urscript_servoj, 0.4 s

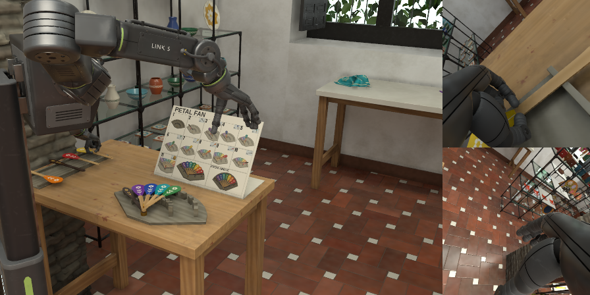R joints 45 131 -49 128 111 -39 6, 336 -450 1299, 0 0 -100, 100 0 0, 81, tips 13 -10 103, 18 89 104, 3 90 105, -11 90 102, -24 88 86. L joints -10 36 31 55 -122 37 149, 319 642 856, 1 0 -100, -89 -46 -1, 4, tips 15 -27 90, 15 -49 92, 5 -37 55, -8 -34 50, -18 -34 45. Torso joints 929. Base. Camera -235 -1300 1639, 50 79 -36, 85 -53 2
servoj([0.7867, 2.2935, -0.8606, 2.2292, 1.9440, -0.6870, 0.0968]) # right
rq_move(0) # right
set_thumb([0.013, -0.010, 0.103]) # right
set_index([0.018, 0.089, 0.104]) # right
set_middle([0.003, 0.090, 0.105]) # right
set_ring([-0.011, 0.090, 0.102]) # right
set_little([-0.024, 0.088, 0.086]) # right
servoj([-0.1753, 0.6323, 0.5428, 0.9602, -2.1237, 0.6384, 2.5952]) # left
rq_move(243) # left
set_thumb([0.015, -0.027, 0.090]) # left
set_index([0.015, -0.049, 0.092]) # left
set_middle([0.005, -0.037, 0.055]) # left
set_ring([-0.008, -0.034, 0.050]) # left
set_little([-0.018, -0.034, 0.045]) # left
set_torso([0.929])
set_base([0.000, 0.000, 0.0000])

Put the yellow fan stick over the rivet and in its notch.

servoj([0.7876, 2.2939, -0.8615, 2.2291, 1.9447, -0.6872, 0.0956]) # right
servoj([-0.2682, 0.6408, 0.5768, 1.1344, -2.1539, 0.7100, 2.6810]) # left
rq_move(255) # left
set_thumb([0.016, -0.032, 0.088]) # left
set_index([0.016, -0.044, 0.089]) # left
set_middle([0.005, -0.038, 0.053]) # left
set_ring([-0.008, -0.035, 0.048]) # left
set_little([-0.018, -0.034, 0.043]) # left
set_base([0.000, 0.000, 0.0001])
